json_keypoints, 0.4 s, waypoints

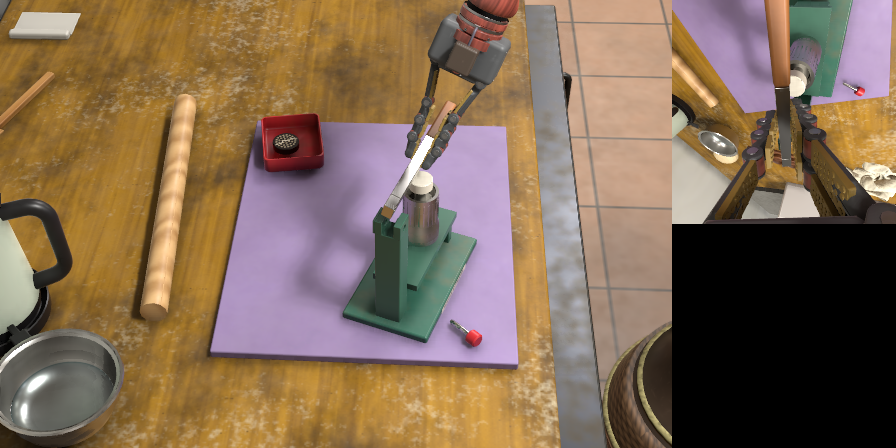R 652 361 251, 35 31 -88, -93 26 -27, 14. Camera 576 1534 1224, 12 -72 -69, -99 -14 -3
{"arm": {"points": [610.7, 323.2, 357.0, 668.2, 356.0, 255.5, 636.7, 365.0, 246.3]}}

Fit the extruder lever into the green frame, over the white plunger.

{"arm": {"points": [610.9, 324.4, 347.4, 664.8, 358.0, 244.8, 640.3, 365.0, 237.7]}}
